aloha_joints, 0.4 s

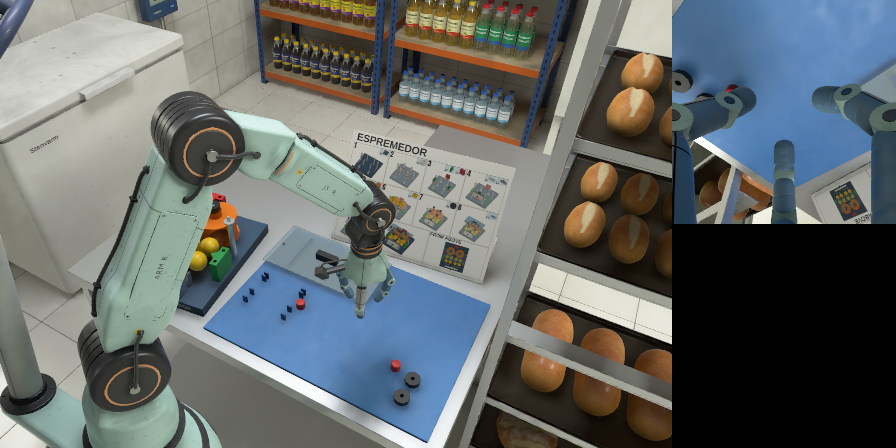R joints 30 15 112 8 45 -55, 366 -215 162, 1 1 -100, 94 34 1, 48, tips 0 -32 146, 28 16 146, -28 16 147. Torso joints 221. Base. Camera -308 -531 1022, 65 37 -66, 50 -87 1
[0.525, 0.261, 1.947, 0.137, 0.787, -0.959, 0.34, 0.000, -0.032, 0.146, 0.028, 0.016, 0.146, -0.028, 0.016, 0.147, 0.221, 0.000, 0.000, 0.000]

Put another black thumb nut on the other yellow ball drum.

[0.701, 0.424, 1.849, 0.166, 0.741, -1.442, 0.34, 0.000, -0.032, 0.146, 0.028, 0.016, 0.147, -0.028, 0.017, 0.147, 0.221, 0.000, 0.000, 0.000]
